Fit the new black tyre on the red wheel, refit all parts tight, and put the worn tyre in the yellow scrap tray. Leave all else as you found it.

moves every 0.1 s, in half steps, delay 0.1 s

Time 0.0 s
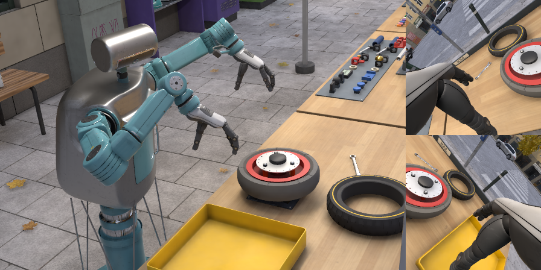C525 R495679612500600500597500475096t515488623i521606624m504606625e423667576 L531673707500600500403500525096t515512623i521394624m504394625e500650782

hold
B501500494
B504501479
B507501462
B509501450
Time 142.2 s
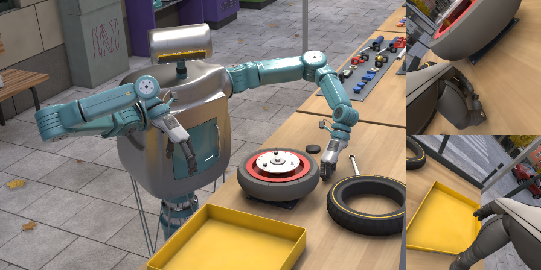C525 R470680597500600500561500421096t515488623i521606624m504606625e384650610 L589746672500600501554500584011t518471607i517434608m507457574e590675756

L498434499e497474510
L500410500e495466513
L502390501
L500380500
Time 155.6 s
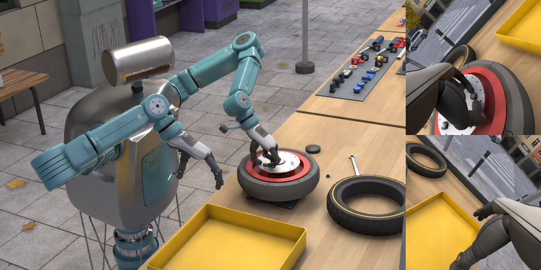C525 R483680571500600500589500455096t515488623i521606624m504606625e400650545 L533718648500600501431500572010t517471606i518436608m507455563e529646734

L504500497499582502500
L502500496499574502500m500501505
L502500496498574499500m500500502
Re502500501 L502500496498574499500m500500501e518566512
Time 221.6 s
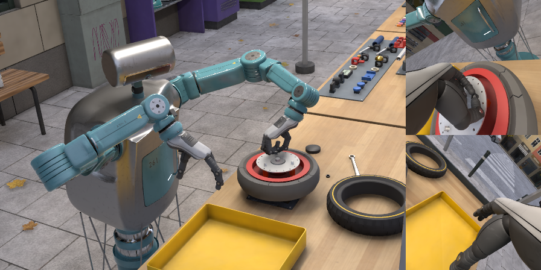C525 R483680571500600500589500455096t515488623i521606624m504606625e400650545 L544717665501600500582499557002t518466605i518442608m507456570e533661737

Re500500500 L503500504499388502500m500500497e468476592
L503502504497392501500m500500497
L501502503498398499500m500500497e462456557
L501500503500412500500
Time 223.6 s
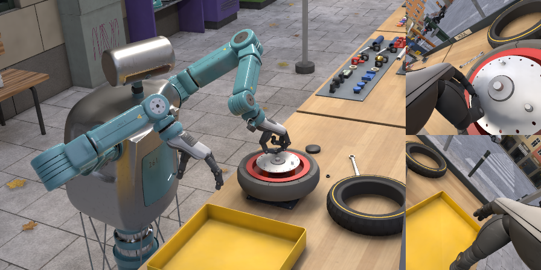C525 R483680571500600500589500455096t515488623i521606624m504606625e400650545 L544717667500600499409499459002t518466606i518442608m507455563e527642724

L496502498502420501500e495496431
L496502498500420500500
L498500499500422500500
L498500499502442501500e498508462
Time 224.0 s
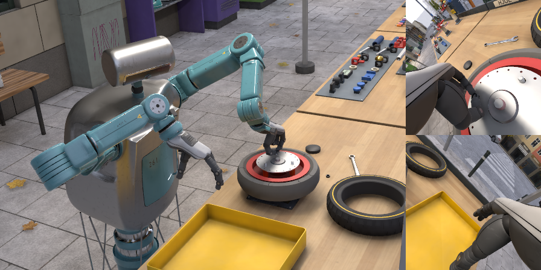C525 R483680571500600500589500455096t515488623i521606624m504606625e400650545 L543717666500600499447499415002t518466606i518442607m507455563e527643712

L498502499502474501500
L498500499500494500500
hold
hold
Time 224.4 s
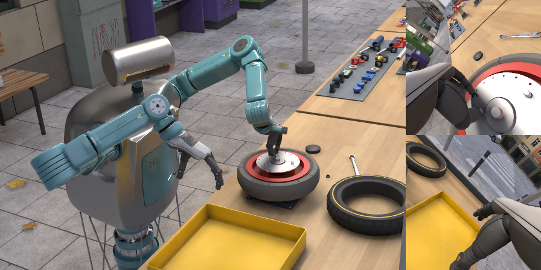C525 R483680571500600500589500455096t515488623i521606624m504606625e400650545 L543717666500600500458499409002t518466606i518442607m507455563e526642709

L500498500t499499500i501504498
L500496500m500500501
L500490500t499500500m500500502
L500482500i500502499m500501503
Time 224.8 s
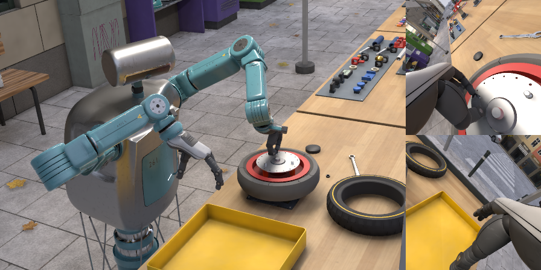C525 R483680571500600500589500455096t515488623i521606624m504606625e400650545 L543716666500600500457500410002t518466606i519443607m507455564e526642710

L501478498m500501503
L500478500m500501503
L500484500t500498499i501503499
hold
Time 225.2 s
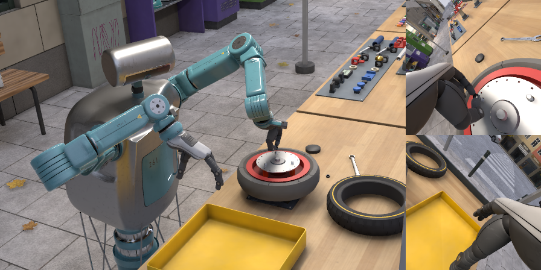C525 R483680571500600500589500455096t515488623i521606624m504606625e400650545 L543712666500600500457499410002t518467606i519443607m507456567e525640711

hold
L500498500
L499490502500506500500
L502480505500514500500
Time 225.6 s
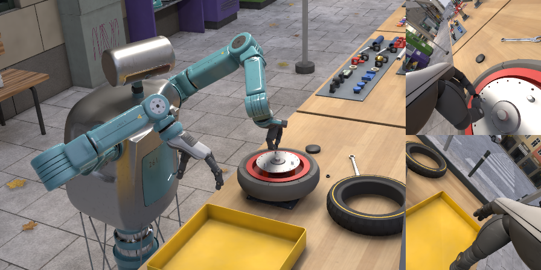C525 R483680571500600500589500455096t515488623i521606624m504606625e400650545 L543711666500600500456500410002t518467607i519443607m507456568e525640711

L505484512500536500500
L509492516500558500500
L509498521500572500500
L510500524498578499500e497496580
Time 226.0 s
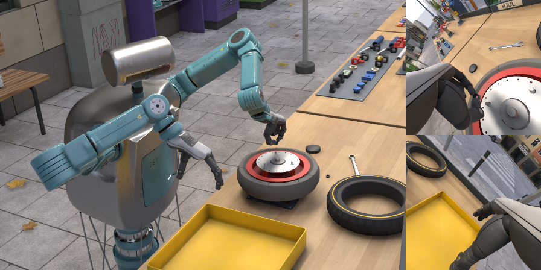C525 R483680571500600500589500455096t515488623i521606624m504606625e400650545 L545708670499600500426500433002t518467607i519443607m507456568e525638721

L510500524498580499500t500497499i500503499e494500590
L510500524500580500500t500497498m500499499e492512596
L508500523500580500500t500496498i500504498m500499498e491526603
L510500524500580500500m500500497e487536607
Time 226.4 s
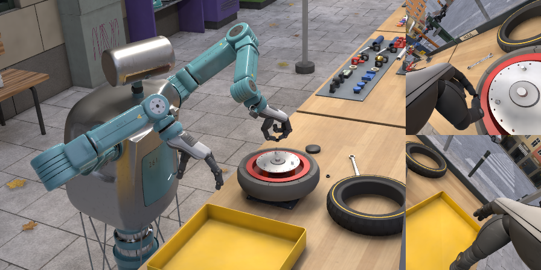C525 R483681571500600500589500455096t515488623i521606624m504606625e400651545 L547708674500600500401500486002t518466607i519443608m507456567e524640742

L510500524500580500500m500500497e480544606
L510500524500580500500e480564603
L510502524500580500500m500499498e477574595
L509502525500580500500e472566580
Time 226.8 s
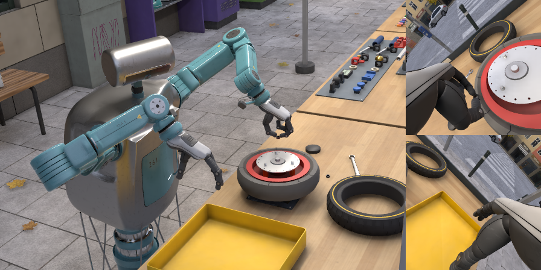C525 R483680571500600500589500455096t515488623i521606624m504606625e400650545 L549709679499600500410500544002t518466607i518443608m507455563e520653764

L509500525501580498500e470550563
L510498524501580498500e475538546
L512500523500582500500
L512500523500582500500
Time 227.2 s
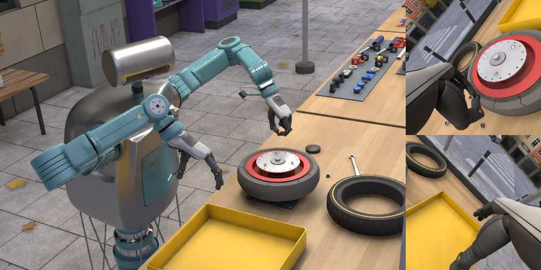C525 R483680571500600500589500455096t515488623i521606624m504606625e400650545 L551708685500600500450500586002t518466607i518443608m507455563e515662774

L510500524500582500500
L508500523500582500500
L509502521501582498500
L511502522501582498500e529496464
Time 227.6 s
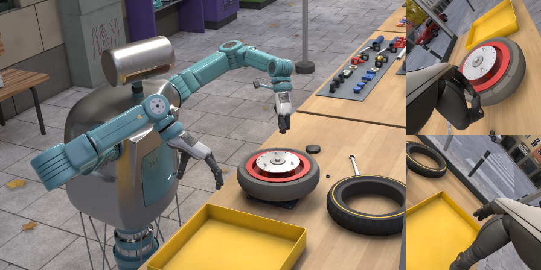C525 R483680571500600500589500455096t515488623i521606624m504606625e400650545 L553709690500600500507500600002t518466607i518443608m507455563e517664772

L510500524500582500500e530488457
L508500523500580500500
L509500521500580500500
L511506522500580500500
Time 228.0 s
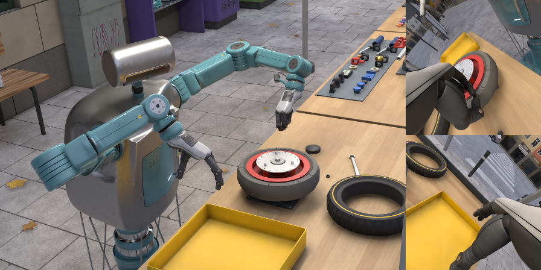C525 R483680571500600500589500455096t515488623i521606624m504606625e400650545 L555709694500600500561501579002t518466607i518443608m507455563e524663762

L509526521501576498500
L508550518501566498500e526512453
L505584512501544498500e520522468
L503608506501522498500t500497498i501503498m500500501e515534481
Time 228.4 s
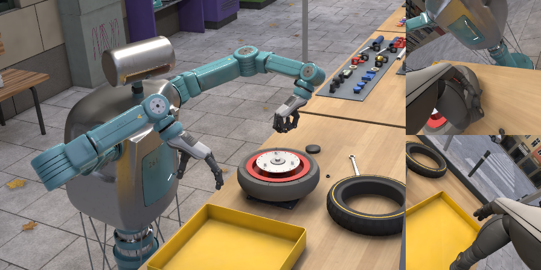C525 R483680571500600500589500455096t515488623i521606624m504606625e400650545 L557719698500600499590500543002t518466607i518443608m507455563e530666752

L501614503t500498498i500502499m500501502e510542490
L500600500500502500500m500501503e509538489
L499572502m500501503
L500548500
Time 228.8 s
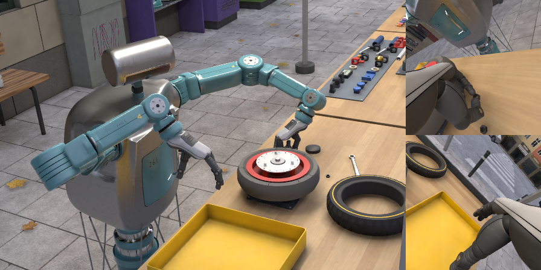C525 R483681571500600500589500455096t515488623i521606624m504606625e400650545 L557740699499600500592501540002t518466606i518443608m507456566e531674750

L500532500t500499499
L500528500m500500501
L500524500
L500522500
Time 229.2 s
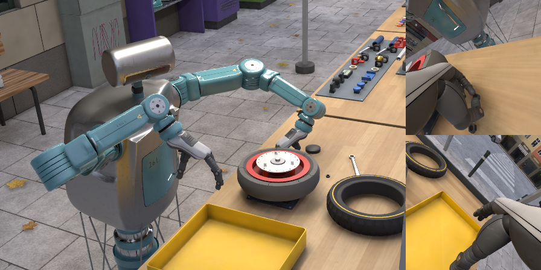C525 R483680571500600500589500455096t515488623i521606624m504606625e400650545 L557746698500600500592501540002t518466606i518443608m507456567e532677749

L500512500
hold
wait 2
Lt500499500i500501500
Lt500501500i500499500
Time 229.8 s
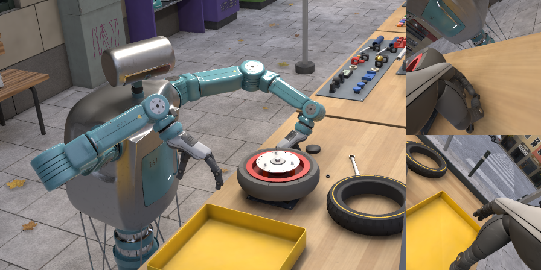C525 R483680571500600500589500455096t515488623i521606624m504606625e400650545 L557747698500600500592500540002t518466606i518443607m507456567e532678749

Lt500502500
Lt500503500i500498500
Lt500503500i500497500
Lt500505500i499494500m500500501
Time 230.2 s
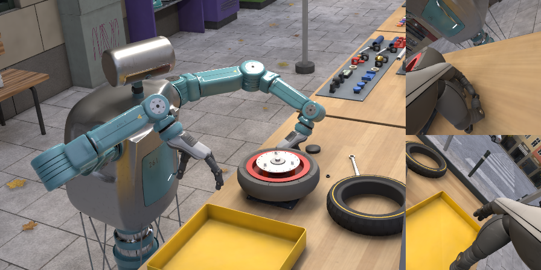C525 R483680571500600500589500455096t515488623i521606624m504606625e400650545 L557748698500600500592500540005t518469606i518441607m507456567e532678749

Lt500502500m500500504
Lm500500505
Lm500500505
hold
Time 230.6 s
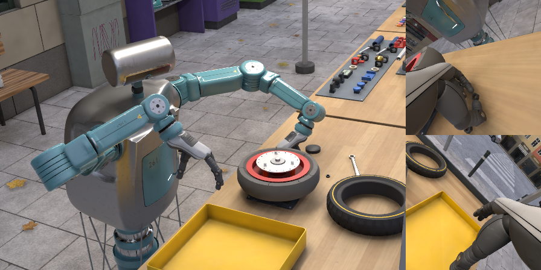C525 R483680571500600500589500455096t515488623i521606624m504606625e400650545 L557748698500600500592500540010t518471606i518435607m507456571e532678749

hold
L500486500m500500501
L500470500
L500450500
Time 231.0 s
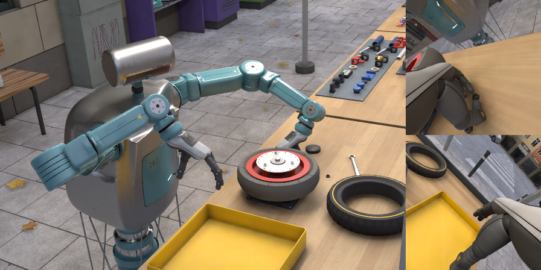C525 R483680571500600500589500455096t515488623i521606624m504606625e400650545 L557746698500600500592500540010t518471606i518435607m507456574e532677750

L500432500e496466507
L501408498e494456506
L500388500e491454509
L500378500e490456506
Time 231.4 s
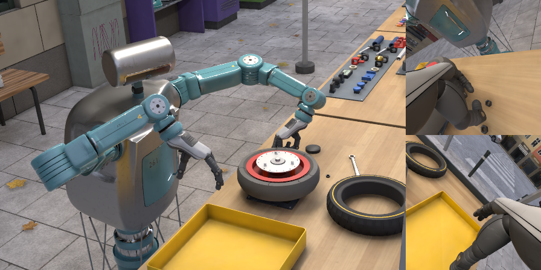C525 R483680571500600500589500455096t515488623i521606624m504606625e400650545 L557729698500600500592500540010t518471606i518435607m507456574e530668752

L500380500e491456500
L500388500e495458493
L500402500e495462488
L500428500
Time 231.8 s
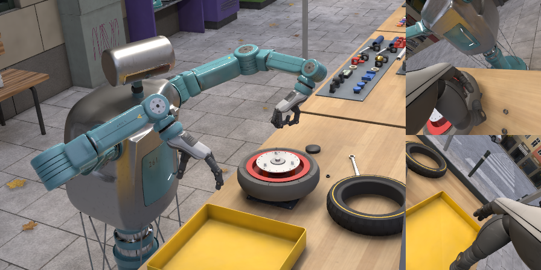C525 R483681571500600500589500455096t515488623i521606624m504606625e400650545 L557704699500600499592500540010t518471606i518435607m507456574e529660751

L500456500
L500482500
hold
L500500500
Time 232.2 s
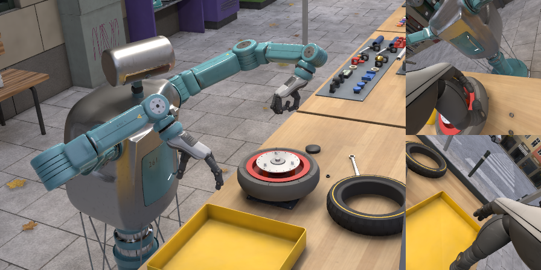C525 R483680571500600500589500455096t515488623i521606624m504606625e400650545 L557696699500600500592500540010t518471606i518435607m507456574e529657750

L500500500
Li500499501
Lt500503504i499496506
Lt500513514i497484515
Lt500526518i497469516
Lt499530513i499466508
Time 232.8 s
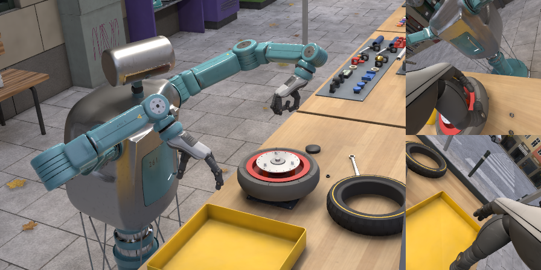C525 R483680571500600500589500455096t515488623i521606624m504606625e400650545 L557696699500600500592500540024t518479616i515424620m507456574e529657749

Lt499528504
Lt497516499i501491498
Lt498508498
hold
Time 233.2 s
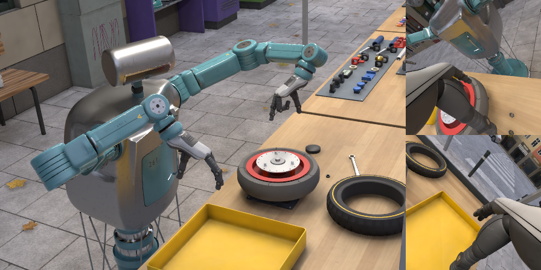C525 R483680571500600500589500455096t515488623i521606624m504606625e400650545 L557696699500600500592500540069t516510624i515395624m507456574e529657749

hold
B499502500
B497508499
B494517497
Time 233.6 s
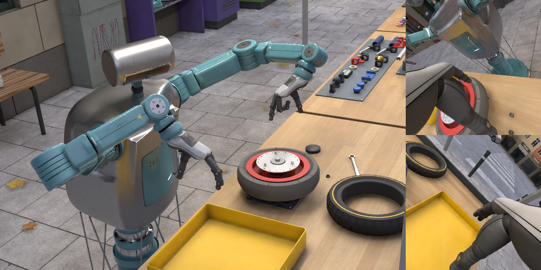C525 R483681572500600500589500455096t515488623i521606624m504606625e400650547 L557696699500600500592500540071t515512623i515395623m507456574e529657751

B490527495
B487536494
B484544494
B482550493
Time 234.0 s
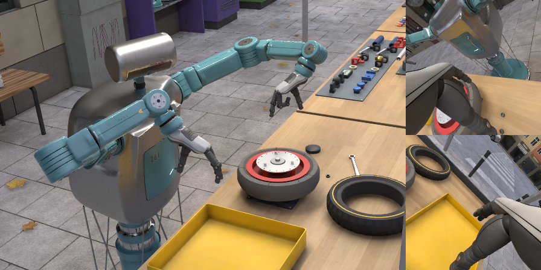C525 R483681584500600500589500453096t515488623i521606624m504606625e400650563 L559696711500600500592500538071t515512623i515395623m507456574e532657765

B480555492
B479559491
B478561490
B477562490
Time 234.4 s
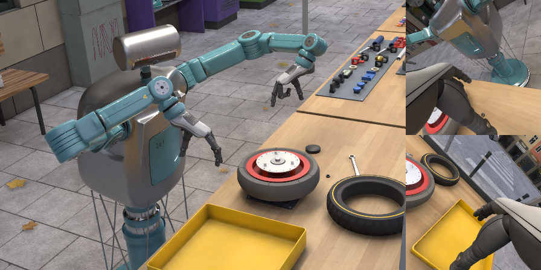C525 R484680609500600500587500451096t515488623i521606624m504606625e400650590 L563696733500600500593500536071t515512623i515395623m507456574e538657789

B477562490
B478561491
B480557491
B481552492
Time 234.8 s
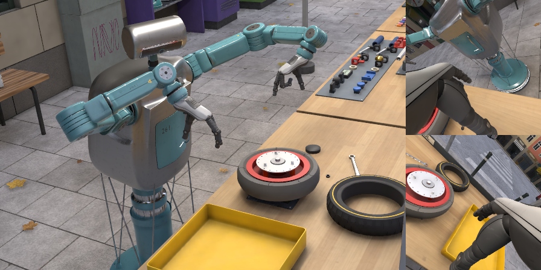C525 R486680636500600500586500449096t515488623i521606624m504606625e401650619 L568696758500600500594500533071t515512623i515395623m507456574e544657813

B483546493
B486539494
B489531495
B492522497
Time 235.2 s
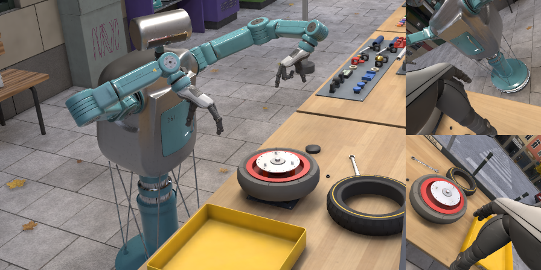C525 R487680656500600500585500447096t515488623i521606624m504606625e402650638 L572696775500600500595500531071t515512623i515395623m507456574e549657830

B495513498
hold
hold
hold
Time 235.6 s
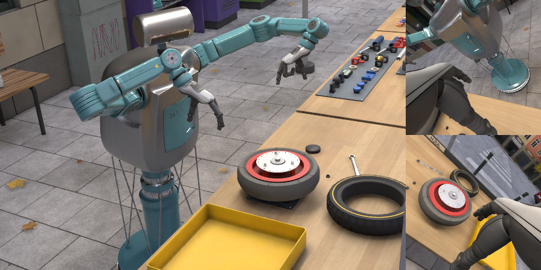C525 R488680660500600500584500446096t515488623i521606624m504606625e402650642 L573696780500600500595500531071t515512623i515395623m507456574e550657833

hold
hold
hold
Rm500498500
